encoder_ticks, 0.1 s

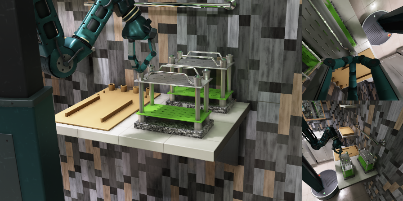R joints 41 7 131 -23 -103 -156, 306 -250 210, 1 -1 -100, -22 98 -1, 2, tips 0 -9 150, 7 4 150, -9 5 150. Torso joints 766. Base. Camera -945 -521 525, 93 18 -32, 18 -98 -3
2509,2129,3540,1783,881,277,2,0,-9,150,7,4,150,-9,5,150,766,0,0,2048

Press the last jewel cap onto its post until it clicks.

2489,2142,3567,1767,837,271,14,0,-19,152,16,9,152,-17,10,152,766,0,0,2048
